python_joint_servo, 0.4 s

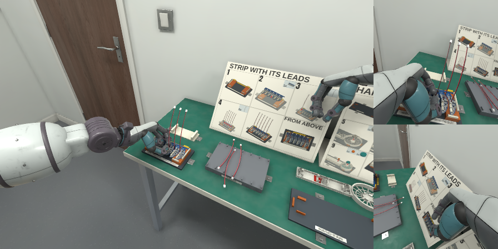R joints 92 60 -40 93 84 -84 13, 764 -381 197, -24 20 -95, 94 31 -17, 15, tips 21 40 153, 30 75 154, 6 75 154. L joints 92 61 -77 112 67 -27 65, 725 124 34, -5 -71 -70, -100 7 0, 0, tips 24 -44 132, 27 -71 135, 9 -54 82. Torso joints 364. Base. Camera 243 8 526, 79 8 -61, 10 -100 0
right.servo_j([1.599, 1.040, -0.696, 1.624, 1.475, -1.468, 0.228])
right.gripper.move(0.015)
right.move_thumb(0.021, 0.040, 0.153)
right.move_index(0.030, 0.075, 0.154)
right.move_middle(0.006, 0.075, 0.154)
left.servo_j([1.603, 1.073, -1.340, 1.952, 1.165, -0.473, 1.136])
left.gripper.move(0.000)
left.move_thumb(0.024, -0.044, 0.132)
left.move_index(0.027, -0.071, 0.135)
left.move_middle(0.009, -0.054, 0.082)
torso.move(0.364)
base.move(0.000, 0.000, 0.000)

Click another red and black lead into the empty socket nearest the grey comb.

right.servo_j([1.597, 1.039, -0.696, 1.623, 1.474, -1.467, 0.227])
right.gripper.move(0.014)
right.move_thumb(0.022, 0.040, 0.153)
right.move_index(0.030, 0.076, 0.155)
right.move_middle(0.006, 0.075, 0.155)
left.servo_j([1.641, 1.103, -1.358, 1.956, 1.237, -0.471, 1.089])
left.gripper.move(0.004)
left.move_thumb(0.024, -0.041, 0.133)
left.move_index(0.027, -0.075, 0.135)
left.move_middle(0.009, -0.054, 0.092)
torso.move(0.365)
